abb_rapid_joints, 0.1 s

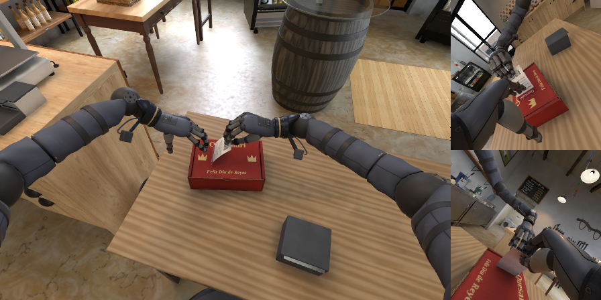R joints 52 30 -69 66 -29 55 79, 561 -14 964, 2 72 -69, 3 69 72, 0, tips 15 41 124, 21 53 125, 4 53 126, -12 50 121, -27 50 109. L joints 59 37 -68 74 -70 64 109, 555 120 933, -1 -17 -98, 3 98 -17, 96, tips 15 10 124, 21 -104 125, 4 -104 125, -12 -105 122, -27 -102 103. Torso joints 776. Base. Head 0 52. Camera 125 -1 1480, 61 0 -79, 0 -100 0
T_ROB_R: MoveAbsJ [52.2,30.3,-69.0,65.8,-28.5,54.7,79.1], vmax, fine, tool0;
T_ROB_R: g_MoveTo 0.0;
T_ROB_R: Set_thumb [14.6,41.2,124.3];
T_ROB_R: Set_index [20.9,53.4,125.1];
T_ROB_R: Set_middle [4.5,53.5,126.0];
T_ROB_R: Set_ring [-12.1,50.4,121.0];
T_ROB_R: Set_little [-27.2,50.3,109.4];
T_ROB_L: MoveAbsJ [58.8,37.3,-68.1,74.4,-69.9,64.3,109.1], vmax, fine, tool0;
T_ROB_L: g_MoveTo 96.0;
T_ROB_L: Set_thumb [14.8,10.3,123.6];
T_ROB_L: Set_index [21.1,-103.7,124.9];
T_ROB_L: Set_middle [4.3,-104.0,125.1];
T_ROB_L: Set_ring [-12.5,-104.9,121.6];
T_ROB_L: Set_little [-27.4,-102.1,103.5];
Set_torso [775.6];
Set_base [0.0,0.0,0.0];
Set_head [0.0,52.1];

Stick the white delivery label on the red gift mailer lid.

T_ROB_R: MoveAbsJ [49.6,29.4,-67.0,60.9,-26.8,59.4,74.2], vmax, fine, tool0;
T_ROB_R: Set_thumb [14.3,46.3,122.7];
T_ROB_R: Set_index [20.7,50.2,124.0];
T_ROB_R: Set_middle [4.6,51.4,125.0];
T_ROB_R: Set_ring [-12.1,50.3,121.3];
T_ROB_R: Set_little [-27.2,50.2,109.4];
T_ROB_L: MoveAbsJ [58.8,37.3,-68.1,74.3,-69.8,64.3,109.0], vmax, fine, tool0;
T_ROB_L: Set_thumb [14.8,10.3,123.7];
T_ROB_L: Set_index [21.1,-104.1,125.0];
T_ROB_L: Set_middle [4.4,-103.6,125.4];
T_ROB_L: Set_little [-27.7,-103.5,103.1];
Set_head [0.1,52.0];
